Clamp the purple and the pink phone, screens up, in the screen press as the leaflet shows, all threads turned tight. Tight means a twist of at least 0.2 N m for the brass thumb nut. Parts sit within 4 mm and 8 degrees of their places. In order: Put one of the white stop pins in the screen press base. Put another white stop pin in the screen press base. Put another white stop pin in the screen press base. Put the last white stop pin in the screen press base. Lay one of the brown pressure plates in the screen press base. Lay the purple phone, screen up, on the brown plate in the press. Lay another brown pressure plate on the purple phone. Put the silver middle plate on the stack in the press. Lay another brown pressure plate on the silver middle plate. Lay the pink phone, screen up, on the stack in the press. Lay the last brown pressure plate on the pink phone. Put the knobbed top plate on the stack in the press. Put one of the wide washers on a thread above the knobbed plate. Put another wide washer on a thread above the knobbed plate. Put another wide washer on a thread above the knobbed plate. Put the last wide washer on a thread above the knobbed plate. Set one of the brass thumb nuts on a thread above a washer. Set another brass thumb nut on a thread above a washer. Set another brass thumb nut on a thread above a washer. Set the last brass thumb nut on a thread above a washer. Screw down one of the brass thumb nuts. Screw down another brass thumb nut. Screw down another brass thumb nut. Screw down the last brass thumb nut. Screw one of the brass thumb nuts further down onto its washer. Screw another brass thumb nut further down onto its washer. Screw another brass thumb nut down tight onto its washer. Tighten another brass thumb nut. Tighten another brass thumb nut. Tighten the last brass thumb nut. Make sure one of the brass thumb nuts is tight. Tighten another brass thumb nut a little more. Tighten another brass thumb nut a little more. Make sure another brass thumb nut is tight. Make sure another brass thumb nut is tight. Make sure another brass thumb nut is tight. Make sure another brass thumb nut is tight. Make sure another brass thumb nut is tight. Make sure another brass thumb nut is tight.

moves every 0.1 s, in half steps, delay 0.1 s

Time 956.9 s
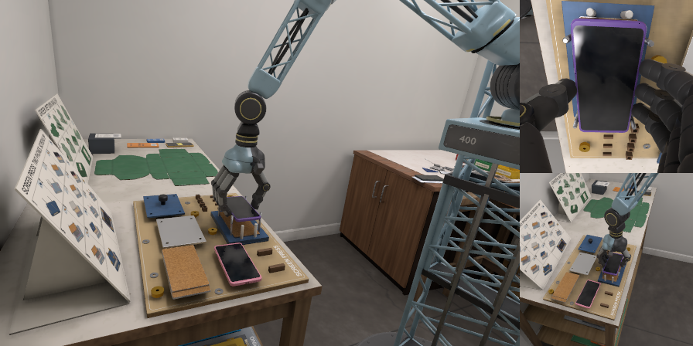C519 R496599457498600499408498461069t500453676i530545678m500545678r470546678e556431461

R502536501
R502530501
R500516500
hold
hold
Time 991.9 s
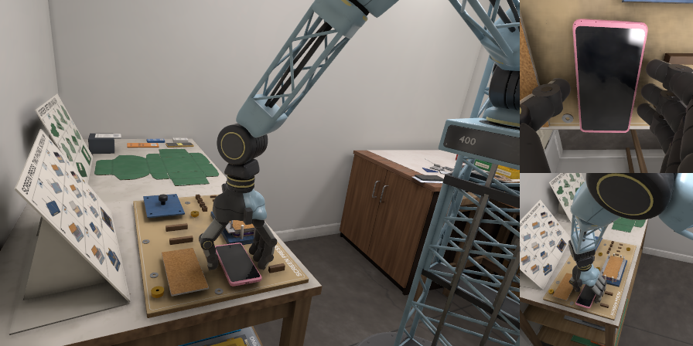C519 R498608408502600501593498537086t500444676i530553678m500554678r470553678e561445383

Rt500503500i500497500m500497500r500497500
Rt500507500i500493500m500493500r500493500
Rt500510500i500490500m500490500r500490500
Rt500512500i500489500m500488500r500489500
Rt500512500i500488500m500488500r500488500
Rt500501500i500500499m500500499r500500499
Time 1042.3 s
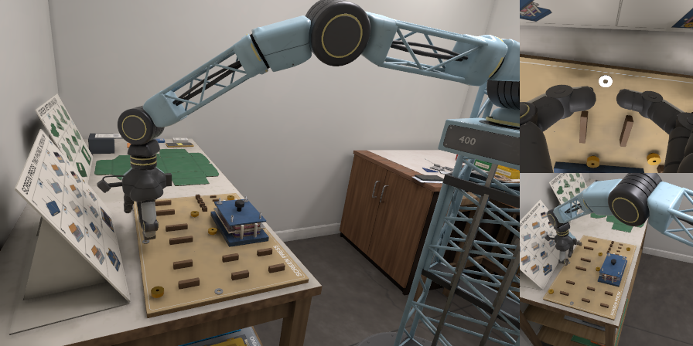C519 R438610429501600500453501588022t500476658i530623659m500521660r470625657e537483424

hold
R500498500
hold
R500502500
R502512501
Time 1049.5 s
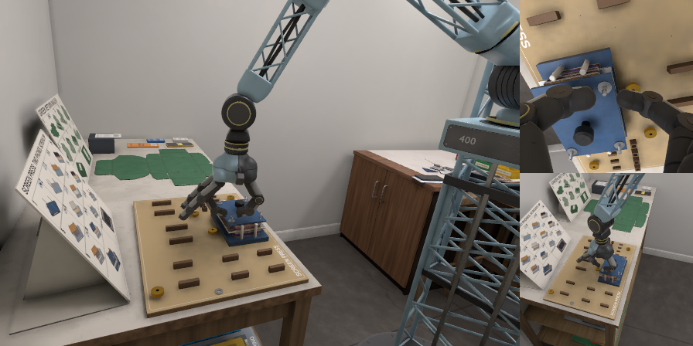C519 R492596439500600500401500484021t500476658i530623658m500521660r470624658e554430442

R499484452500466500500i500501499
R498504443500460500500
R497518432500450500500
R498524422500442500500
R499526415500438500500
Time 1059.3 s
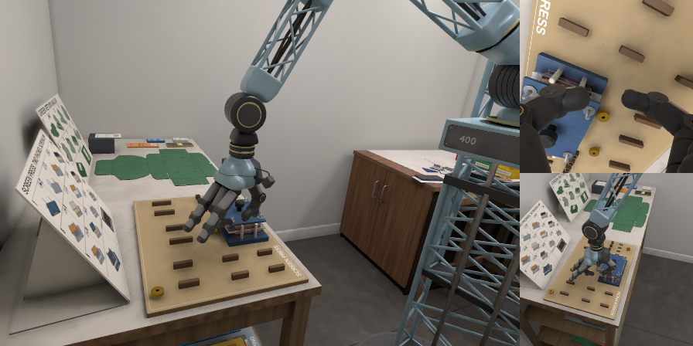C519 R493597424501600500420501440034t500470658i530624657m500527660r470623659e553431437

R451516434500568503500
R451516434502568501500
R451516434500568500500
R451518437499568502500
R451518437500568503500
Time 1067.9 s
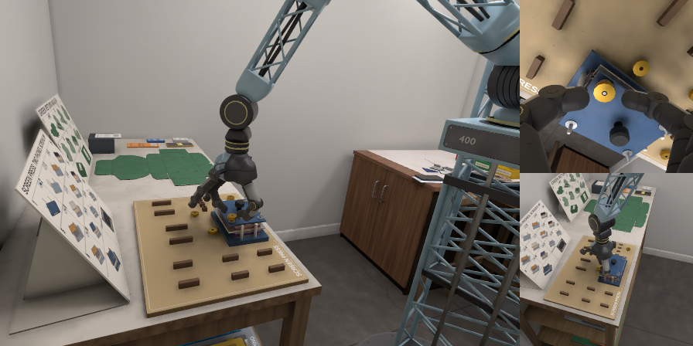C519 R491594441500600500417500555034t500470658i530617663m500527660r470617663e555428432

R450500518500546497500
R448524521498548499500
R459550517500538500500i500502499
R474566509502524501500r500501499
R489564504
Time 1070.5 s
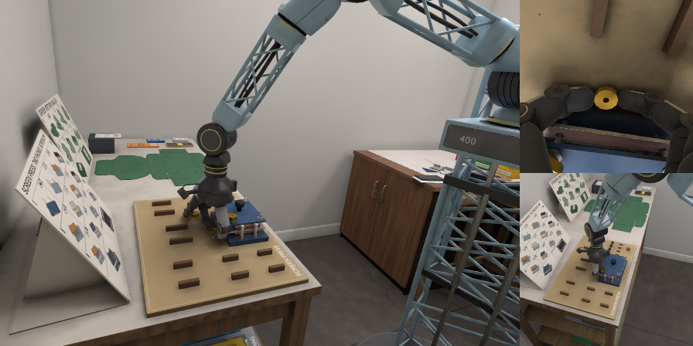C519 R479615446499600501445499584023t500475657i530618663m500522659r470625656e544451429

R501488498i500496503m500497500r500493506
R503476497t500502500i500497502r500493506
R501464498r500492506
R500448503t500503500m500496499r500492506
R500436503t500503499r500492506
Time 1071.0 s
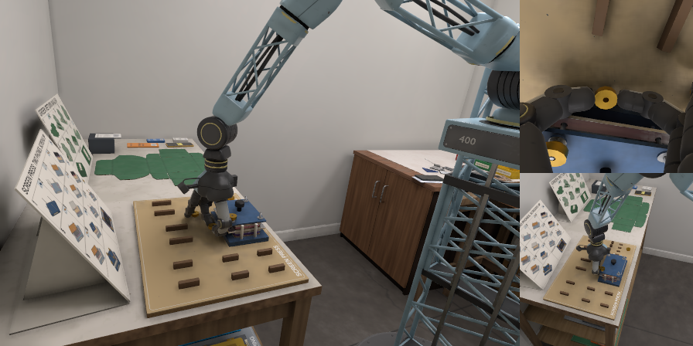C519 R479610445500600500445500584022t500475657i530608670m500521659r470617664e546448430

R501432511500502500500i500504497r500492505
R502438523500506500500t500503499m500495498r500494504
R503452542498510499500
R506466561500514497500r500496502
R506476570501516498500
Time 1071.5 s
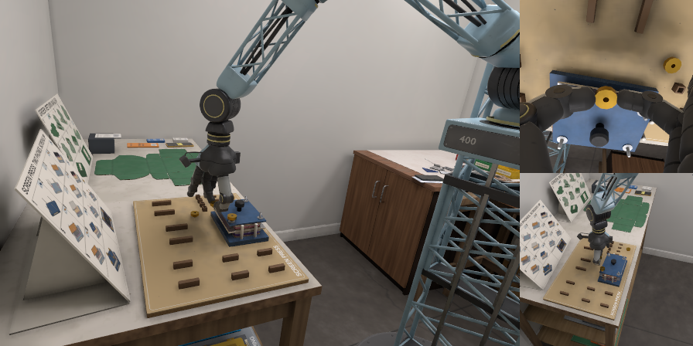C519 R479594452500600500450500587022t500476658i530606672m500521660r470606671e551435433

R505484568500516500500
R506494555500514500500r500497501
R505502541500508500500
R502516520500504500500
R500524506
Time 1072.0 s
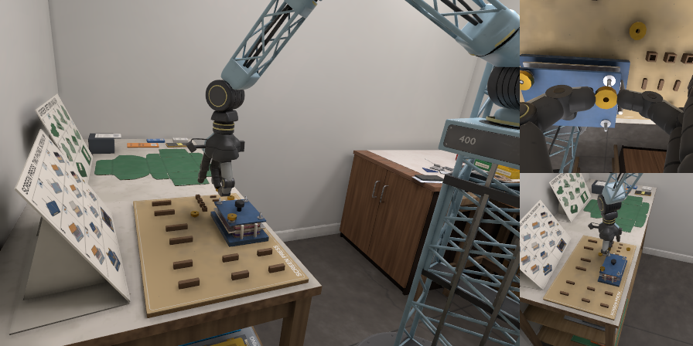C519 R480592467500600500460500592022t500476658i530606672m500521660r470601673e551435440

R500520500
hold
hold
hold
R501502498
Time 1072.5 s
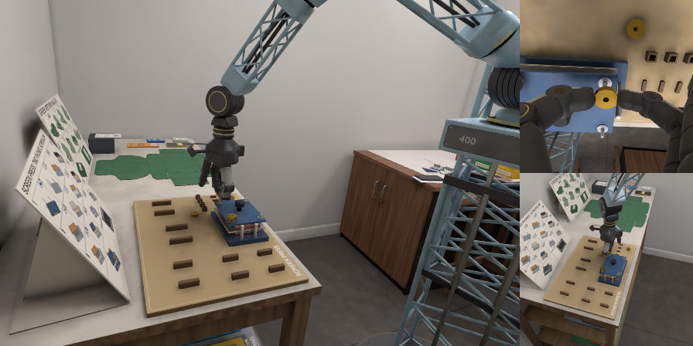C519 R480595467500600500460500592022t500476658i530606672m500521660r470600673e550437440

R501506498
R501508498
R498508499
R500508500
R500510500
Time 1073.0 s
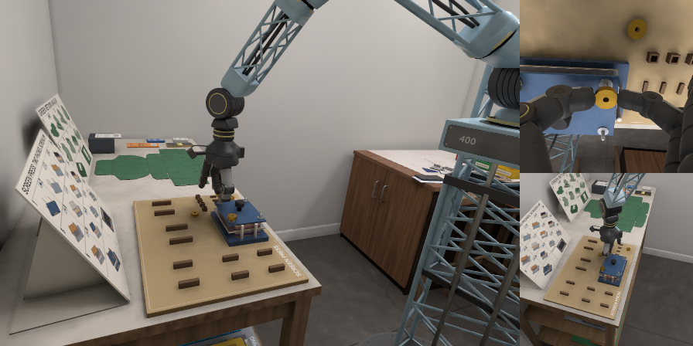C519 R480597467500600500460500592022t500476658i530606672m500521660r470600673e549438440

R501510498
R501510498
R500508500
R500506500
R500504500
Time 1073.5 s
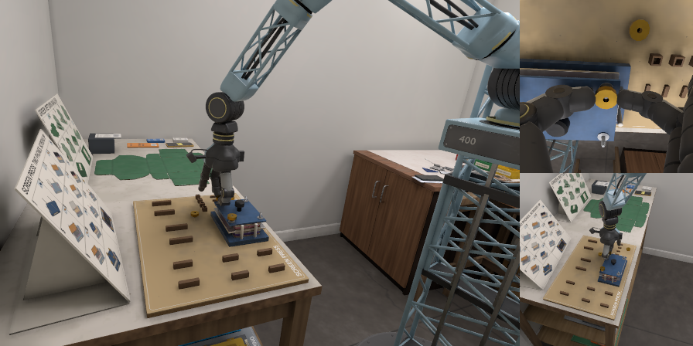C519 R481599467500600500460500592022t500476658i530606672m500521660r470600673e549440440

hold
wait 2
R500500500t500501500i500503498m500498499
Rt500500499i500501500m500499500
Rt500499500m500501500
hold
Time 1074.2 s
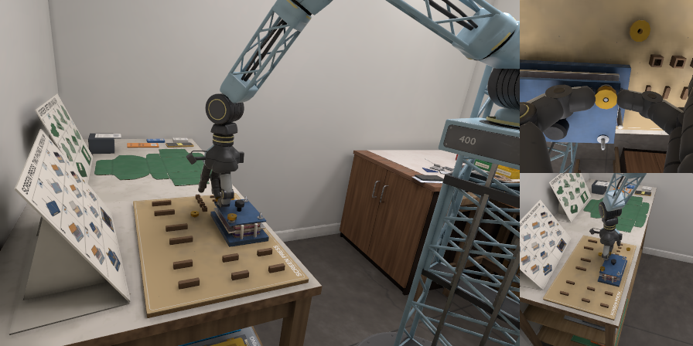C519 R480600467500600500460500592022t500476658i530606672m500521660r470600673e548440440

Rt500499500i500499500m500501500
Rt500498500i500499501m500502500r500502499
Rt500494500i500500501m500506500r500503498
Ri500511493m500505500r500513492
Rt500497500i500515489r500517489
R500496500i500514489r500517489
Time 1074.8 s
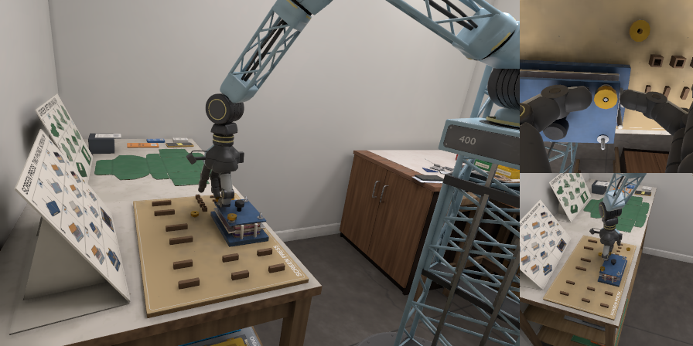C519 R480600467500600500460500592033t500470658i530610669m500527660r470608669e548440440

R500480500i500509492r500512491
R497466500500502500500i500505496r500507494
R479470503500512500500
R461490506500522500500i500505496r500503498
R447516507500528497500i500505496
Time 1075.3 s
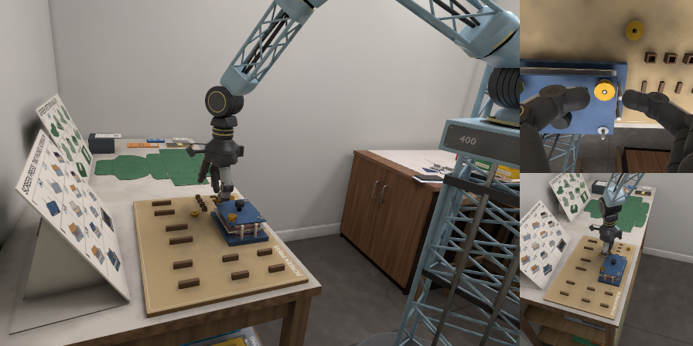C519 R477594467499600500466500594034t500470658i530620661m500528660r470623658e549439439

R443536509501530498500i500504496
R443546509500530500500
R447548507500528503500i500503497
R462544507500520503500i500505496
R482538503
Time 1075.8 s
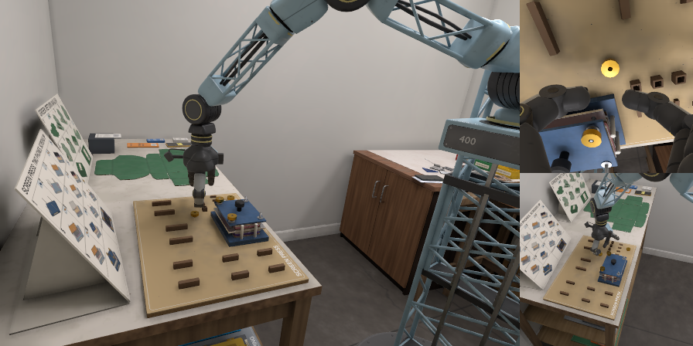C519 R464603469501600500490500600034t500470658i530621660m500528660r470625657e542455437

R496522502500504503500i500503497
hold
R500500500500500500500
hold
hold
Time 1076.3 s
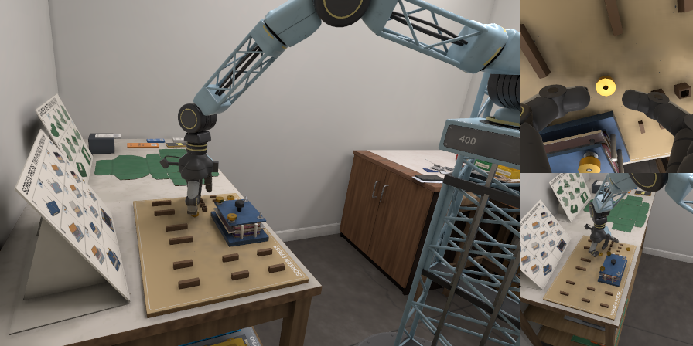C519 R462608470500600500495500600034t500470658i530625657m500528660r470625657e541461438

R502516501
R503530500
R500536500
R498526499
R500514500
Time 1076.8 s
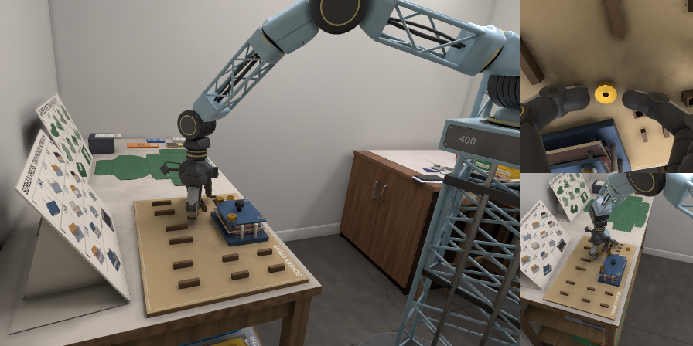C519 R462614470501600500495500600034t500470658i530625657m500528660r470625657e539466439

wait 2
Rt500502500m500499500
Rt500505500m500495500
Rt500509500m500492500
Rt500501500m500499500
Rt500501499i500496503m500498499r500498502
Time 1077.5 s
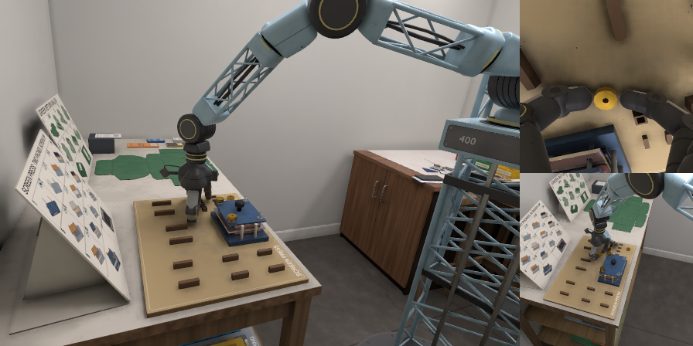C519 R462615470500600500495500600027t500474658i530625657m500524660r470625657e539466439

Rt500501499i500493506m500497498r500493506
Ri500493506r500492507
R501492498i500492506m500497499r500492507
R501484498t500503500i500492506m500497500r500492506
R500470500i500492506r500493505
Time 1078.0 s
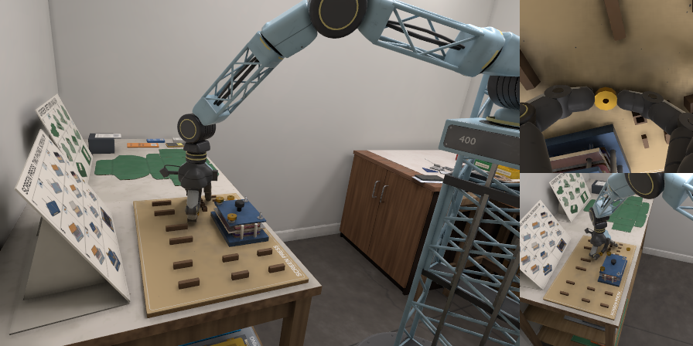C519 R462615470500600500495500600023t500475657i530618662m500521658r470619662e539466438

R503456503t500503499i500492505r500495504
R517442501500496500500t500503499i500492505m500496499r500494504
R536432504500492500500i500492505
R554432507500490500500i500492504r500498501
R572438511500486500500t500503499i500494503r500498501
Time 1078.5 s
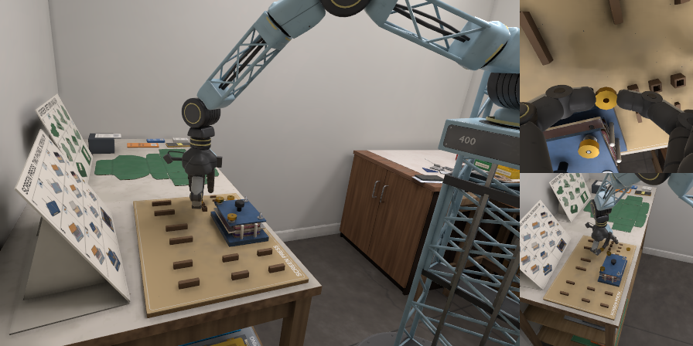C519 R467601470499600500491500600021t500476657i530605671m500521660r470608670e545448438

R589454513500482497500r500498501
R600466515500480497500m500495498r500497502
R600480515500482497500r500496502
R592486513498484499500
R570496510500486497500
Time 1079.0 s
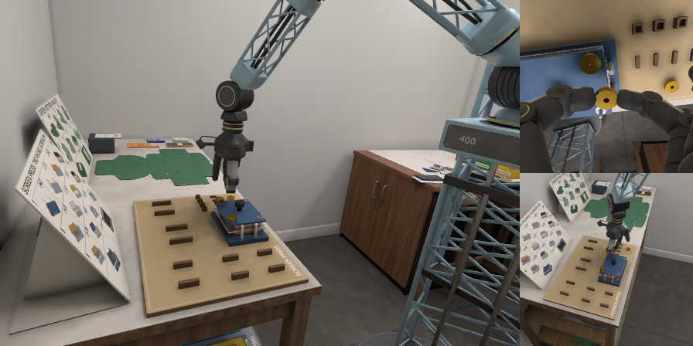C519 R491591474499600500475500597021t500477658i530600673m500521660r470604672e555428444

R547504506500490497500r500498501
R523520504r500497501
R509528502
R500520500
R498506499
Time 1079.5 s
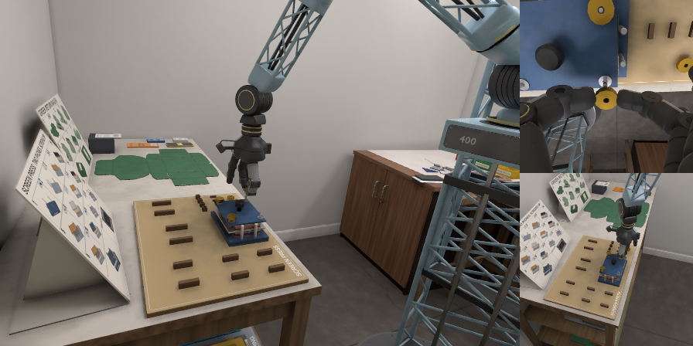C519 R500594475500600500469500595021t500477658i530600673m500521660r470600674e556428446

hold
hold
R501504498
R500508497
R500508497
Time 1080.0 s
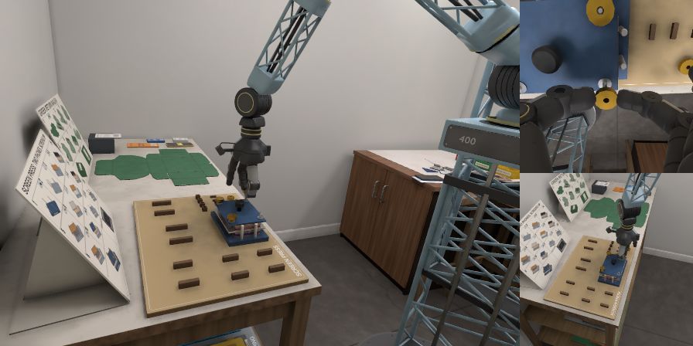C519 R500595475501600500469500595021t500477658i530600673m500521660r470600674e555429446

R500506500
R500508500
R500510500
R500510500
R500508500502498501500
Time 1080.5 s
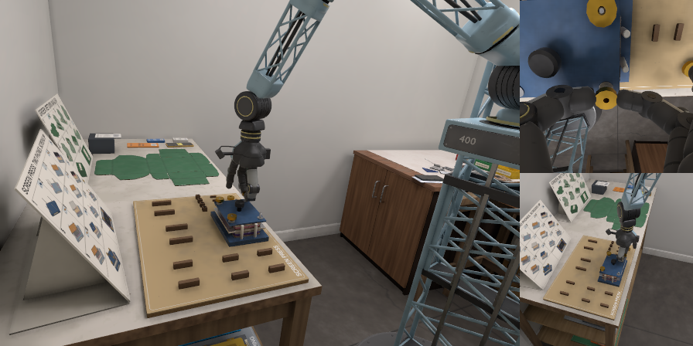C519 R500598475501600500469500595021t500477658i530600673m500521660r470600674e554430446

R501508498
R501508498500500500500
hold
hold
hold
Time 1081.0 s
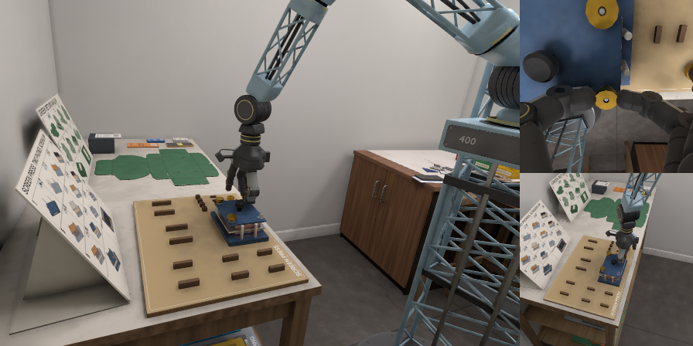C519 R500600475500600500469500595021t500477658i530600673m500521660r470600674e553432446

R502500501t500502499m500496498
R502502501t500501500m500499500
Rt500499500m500501500
hold
Rt500499500m500501500
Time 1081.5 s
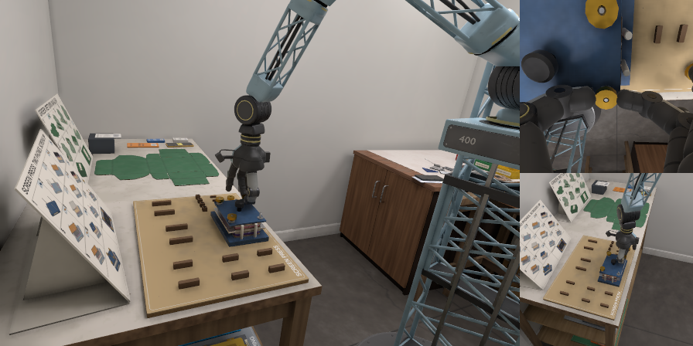C519 R500600475500600500469500595023t500475658i530600673m500522660r470600674e553432447

R500500500t500499500m500501500
Rt500496500m500503500
Rt500494500i500508496m500505500r500508496
Ri500516491r500516490
Rt500497500i500519488r500519488
R500498500t500499500i500514489r500515490
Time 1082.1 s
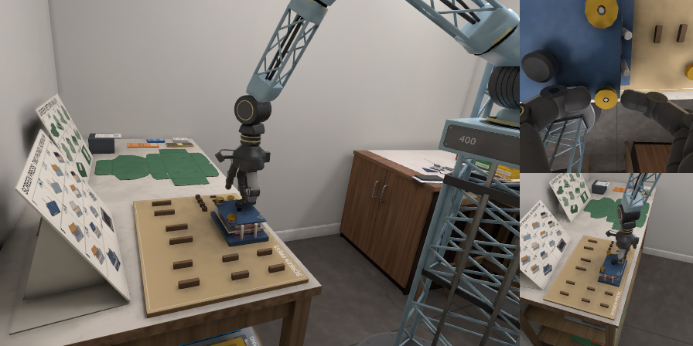C519 R500600475500600500469500595033t500470658i530615665m500527660r470613666e553432447

R500484500i500508493m500501500r500510492
R502468501i500506495r500505495
R495460515500508500500r500503497
R486466532500516500500i500502498r500503497
R477486549500524500500r500503497
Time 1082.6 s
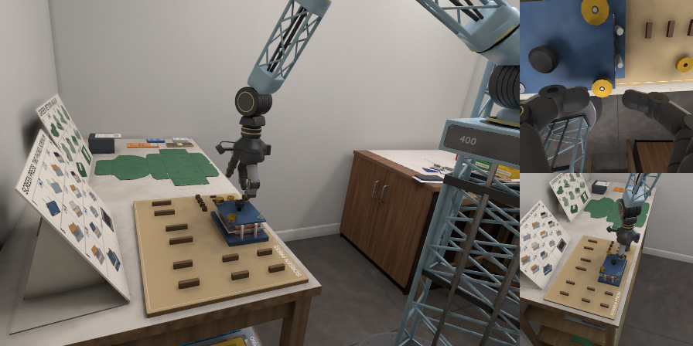C519 R499593477500600500472500596034t500470658i530625657m500528660r470620661e555428446

R475508560500528500500r500503497
R471528568500534500500r500503497
R468542578500538500500i500503497r500507494
R469552576500536500500i500503497r500507494
R472556570500534503500i500503497
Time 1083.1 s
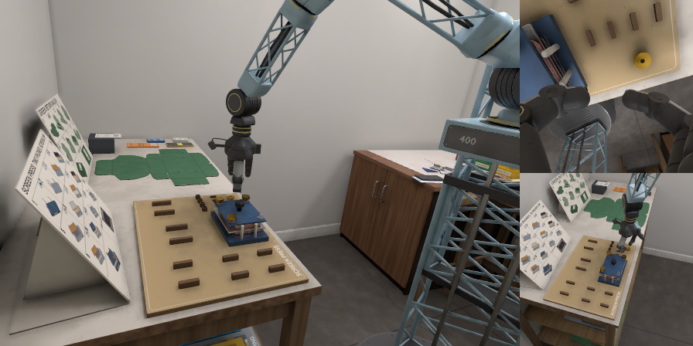C519 R491601497501600500505500600034t500470658i530619662m500528660r470622660e549441453

R477548554500526503500i500503497
R484534537502518501500i500506494
R490516521502510501500
R498506506i500507494
hold
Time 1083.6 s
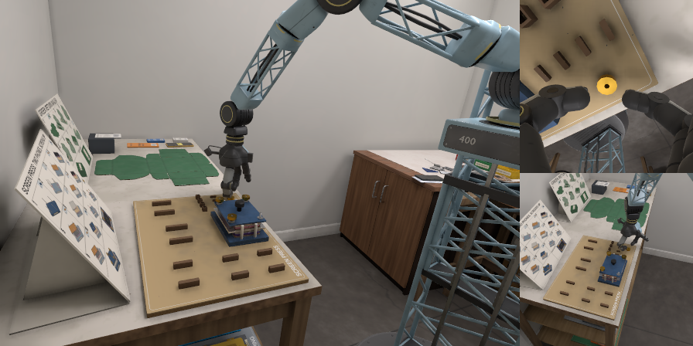C519 R487609506501600500520500598034t500470658i530619662m500528660r470625657e545451458

Ri500503497
Ri500503497
R499512502
R499528502i500505496
R499536502
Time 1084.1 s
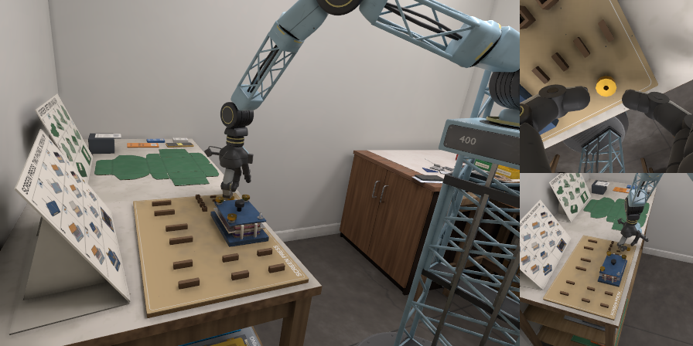C519 R487611506500600500520500598034t500470658i530622660m500528660r470625657e545453459

R500530500
R500514500i500501499
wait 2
Rt500503500m500498500
Rt500506500m500494500
Rt500510500m500491500
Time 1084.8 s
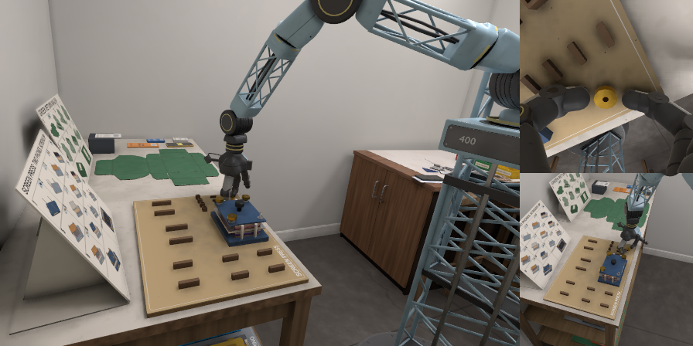C519 R487615506500600500520500598032t500471658i530625657m500527660r470625657e544456459

Rt500501500i500499501m500498500r500499500
Rt500502499i500495504m500496498r500496503
Ri500493506r500493506
R500498500t500502499i500493506r500492506
R500490500t500503499i500492506m500497499r500492506
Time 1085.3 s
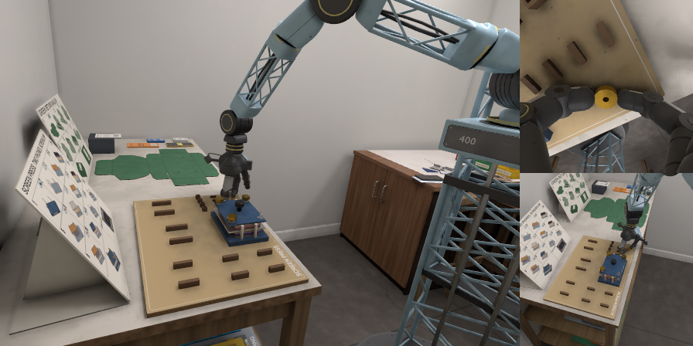C519 R487615506500600500520500598022t500475657i530621660m500521659r470621660e544456459

R500480500i500492506r500492506
R501466498i500492506r500492505
R505456488i500492505m500496499r500492505
R512450471r500492505
R523452451i500497502r500492504
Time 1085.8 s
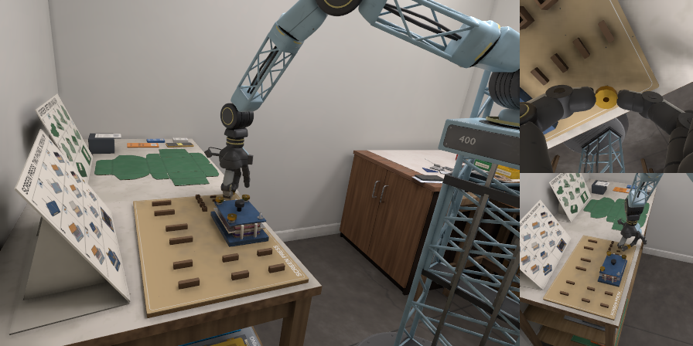C519 R487608504500600500520500598021t500476657i530608670m500521659r470608669e546448456

R526452438t500503499i500496502r500493504e521440463
R530454428i500496502
R535454419
R538458409i500497501
R541466403
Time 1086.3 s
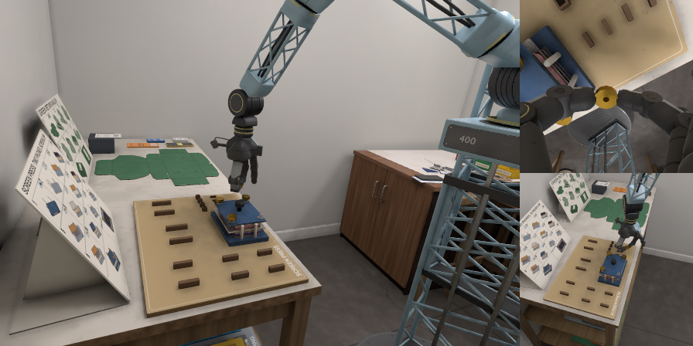C519 R495595486499600500520500598021t500477657i530602673m500521659r470600674e553431444

R542478402
R543488400
R542492404
R538494409
R532496422
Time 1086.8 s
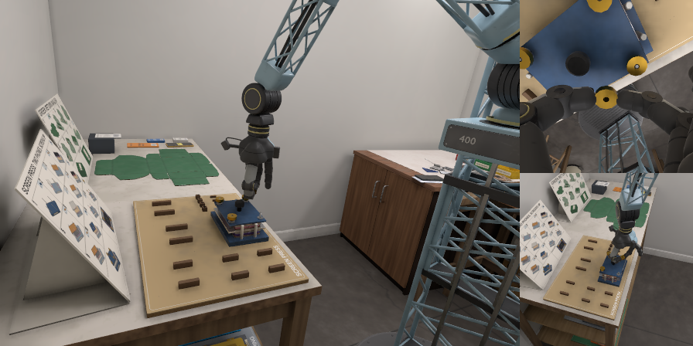C519 R506591462500600500520500598021t500477657i530601673m500521659r470600674e559423431

R525502443
R517512465
R506524484
R501526496
R500516500
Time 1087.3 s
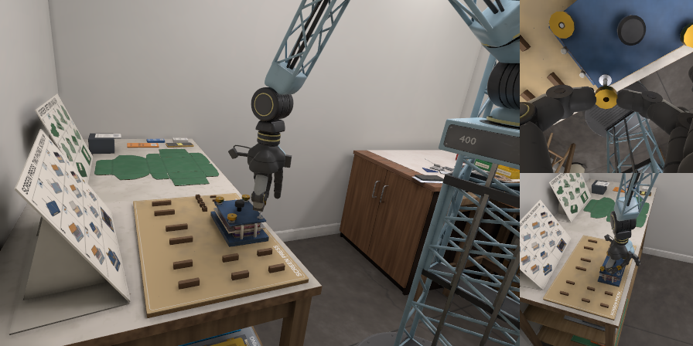C519 R511594449500600500520500598021t500477657i530601673m500521659r470600674e560423423

hold
hold
R497502500
R497506500
R497506500
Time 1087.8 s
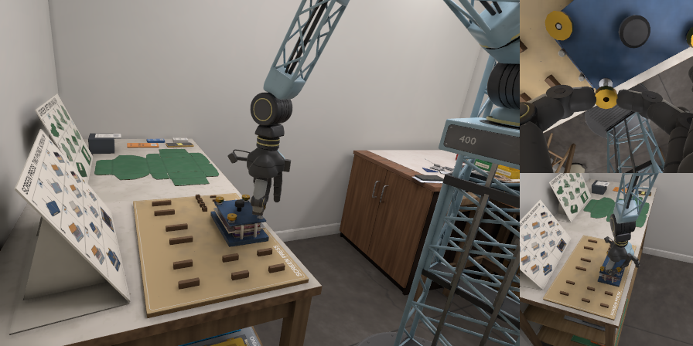C519 R511595449500600500520500598021t500477657i530601673m500521659r470600674e559423423

R498506499
R500508500
R500512500
R500510500
R501510498
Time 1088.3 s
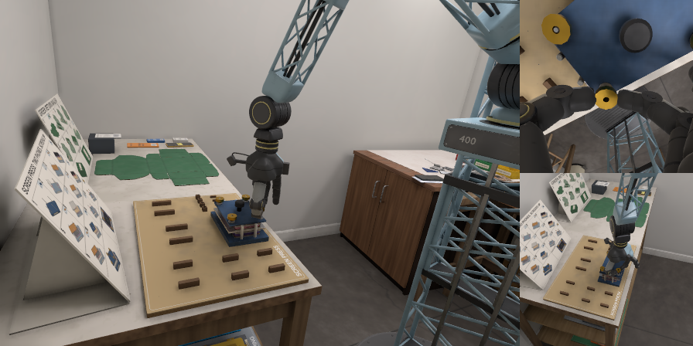C519 R511598449500600500520500598020t500477657i530601673m500521659r470600674e558426424

R501508498
R500508500
hold
hold
hold
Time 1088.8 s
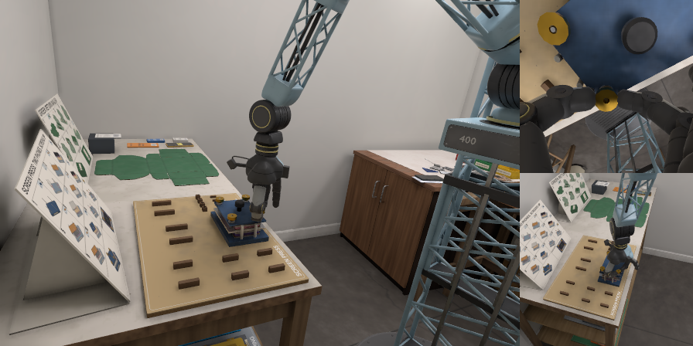C519 R511599448500600500520500598020t500477657i530601673m500521659r470600674e557427424

R499502502t500501500m500498500
R499504502t500501500m500499500
Rt500499500m500501500
hold
Rt500498500m500501500
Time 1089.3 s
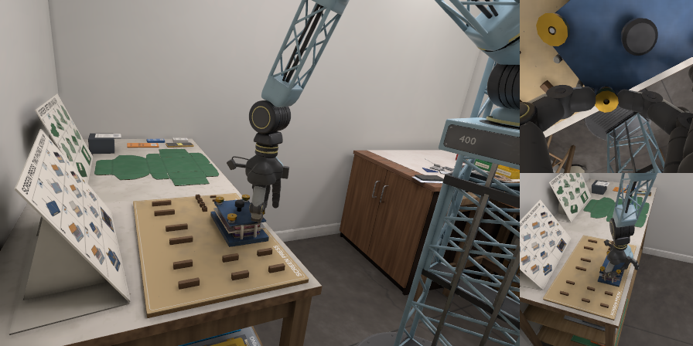C519 R511600449500600500520500598022t500476657i530601673m500522660r470600674e557427424

Rt500498500m500502500
Rt500494501m500505500
Rt500495500
Ri500507496r500507496
R500498500i500514492r500515491
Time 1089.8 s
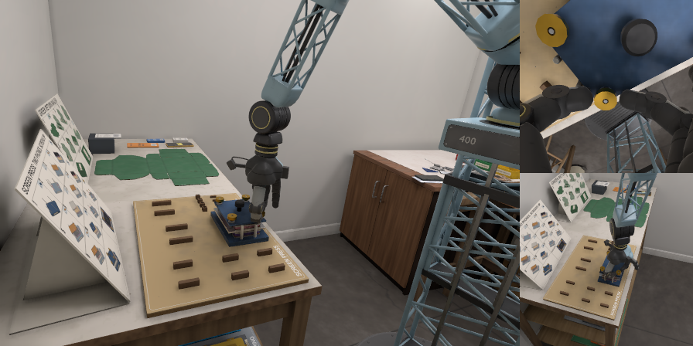C519 R511600449500600500520500598031t500472657i530601673m500526660r470600674e557427424

R501482498t500499500i500518488r500516490
R501462498i500516489r500515490
R500450500i500511492r500512491
R501452498i500506495
R500468500i500502498r500504496
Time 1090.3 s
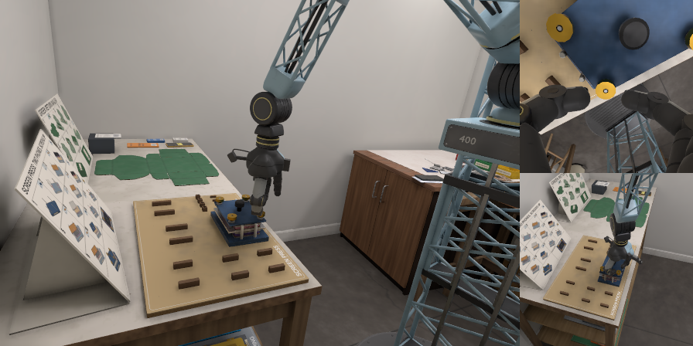C519 R511592449500600500520500598033t500470657i530623659m500527660r470621660e562420422

Ri500502498m500501501r500502498
Ri500505496
hold
Rt500500501i500503497
Rt500495506i500498502m500505505r500497503
